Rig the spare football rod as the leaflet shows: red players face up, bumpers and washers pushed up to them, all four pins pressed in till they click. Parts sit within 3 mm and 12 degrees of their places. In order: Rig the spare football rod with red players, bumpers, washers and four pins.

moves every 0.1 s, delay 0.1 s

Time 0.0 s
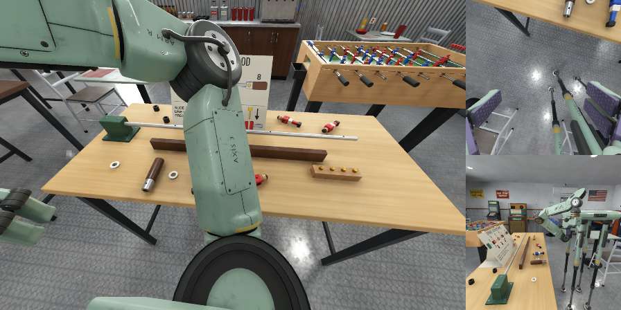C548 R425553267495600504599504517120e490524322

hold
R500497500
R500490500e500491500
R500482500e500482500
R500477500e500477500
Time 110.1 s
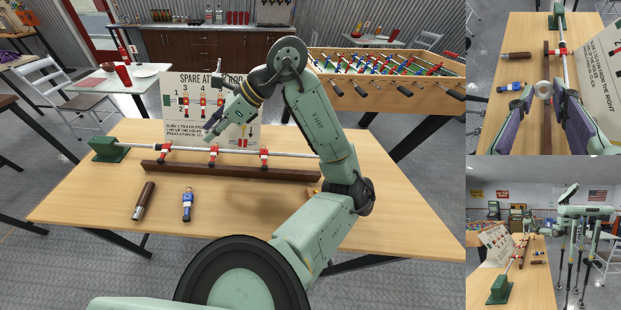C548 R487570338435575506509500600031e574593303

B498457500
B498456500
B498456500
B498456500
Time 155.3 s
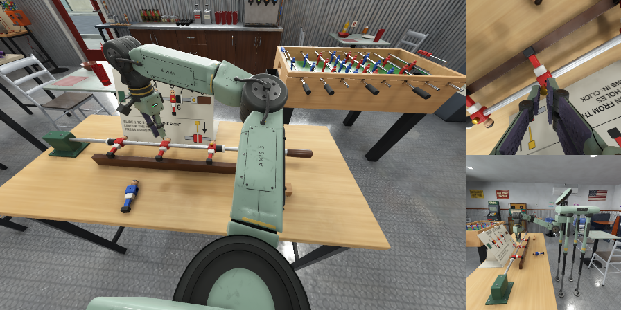C548 R435592366501600500418501557010e518546334

hold
hold
R501505501499500501500
R500509501
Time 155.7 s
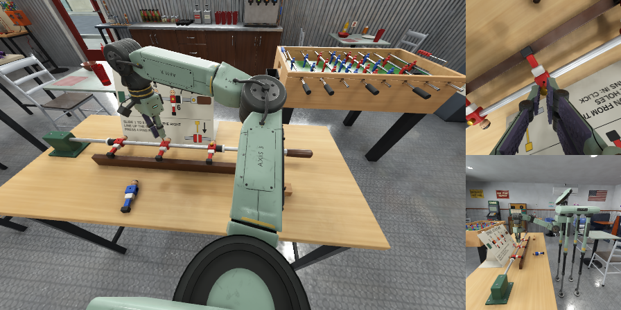C548 R435593366500600500418500557010e518547334

R500512501
R500511500
R501508500
hold
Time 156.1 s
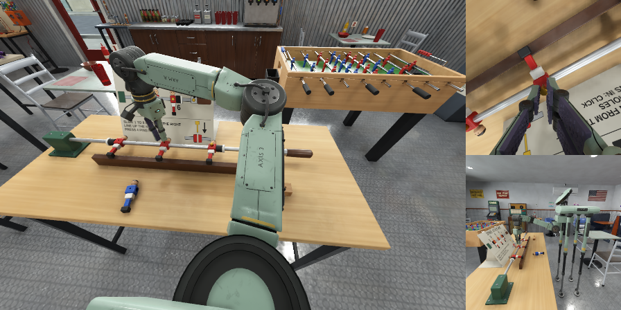C548 R434597366499600499418500557010e519549335

R501503500500500500500
hold
R500504500
R500509500
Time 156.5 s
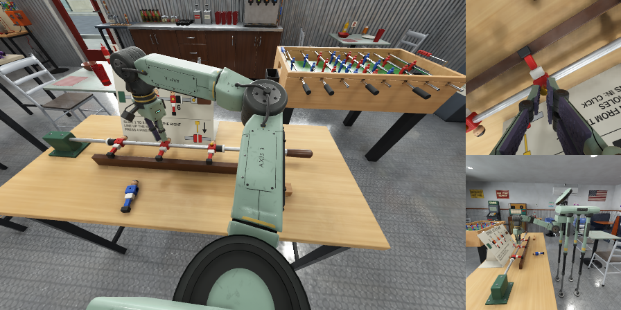C548 R435597366499600500418499557010e519550335

R501514500
R501517500
R501518500
R500517501
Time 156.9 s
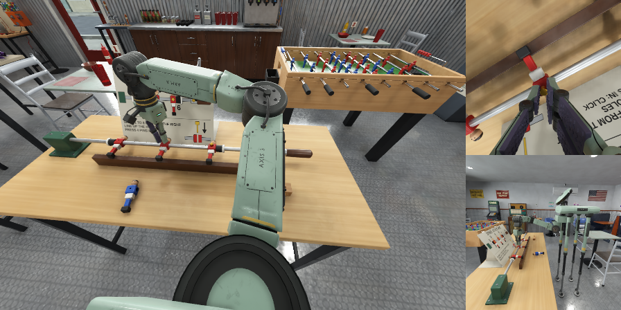C548 R434600366498600500418499557010e519551336

hold
hold
R501505501
R501501501499500500515
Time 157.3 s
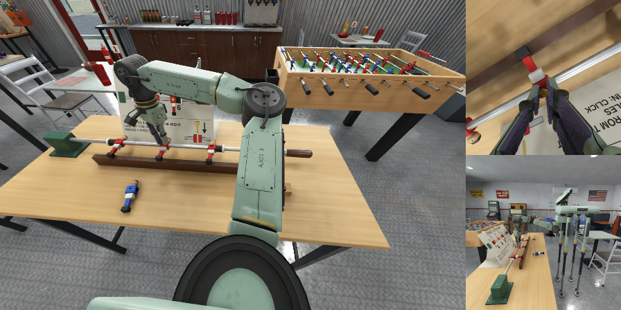C548 R434601366499600500418499557010e519552336

R501500501
hold
R500499499
R500498499
